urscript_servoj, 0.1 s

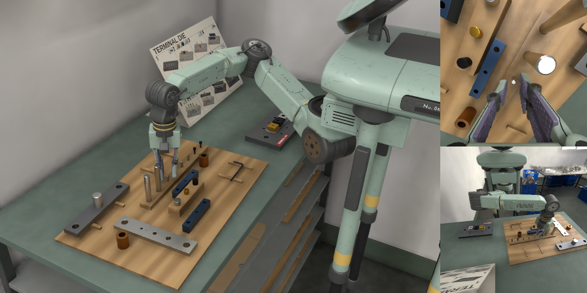R joints 31 109 -83 112 -70 89 -43, 619 207 903, 0 0 -100, 83 57 0, 22. Torso joints 605. Base. Camera -77 1091 1707, 43 -72 -54, -86 -51 1
servoj([0.5422, 1.9019, -1.4550, 1.9544, -1.2204, 1.5505, -0.7434])
rq_move(208)
set_torso([0.605])
set_base([0.000, 0.000, 0.0000])

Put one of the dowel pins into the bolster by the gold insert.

servoj([0.5425, 1.8977, -1.4619, 1.9588, -1.2276, 1.5442, -0.7417])
rq_move(217)
